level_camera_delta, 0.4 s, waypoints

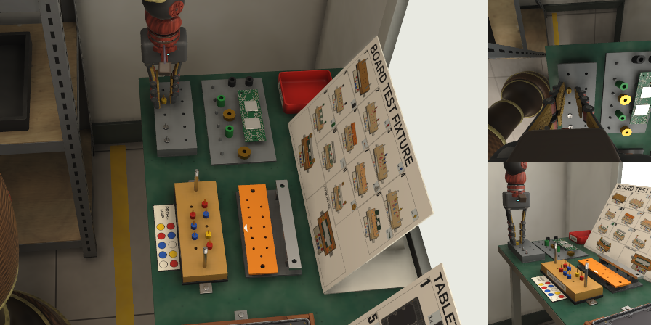R -84 1335 1172, 0 100 -1, 99 0 12, 22. Camera 1386, 5 80 60, 100 -7 0

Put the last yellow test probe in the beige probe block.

R500500500500500500478
